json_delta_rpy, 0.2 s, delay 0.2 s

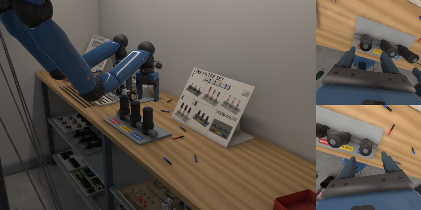R 576 -115 199, 4 0 -100, 46 -89 2, 74. L 577 108 202, 5 -2 -100, 12 -99 2, 74. Base. Camera -235 -1323 711, 54 76 -35, 81 -58 0

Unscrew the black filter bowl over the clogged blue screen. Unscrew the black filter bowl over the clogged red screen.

{"left": {"position": {"x": -0.2, "y": -0.7, "z": 0.0}, "rotation": {"roll": -0.2, "pitch": 0.0, "yaw": -0.2}}}
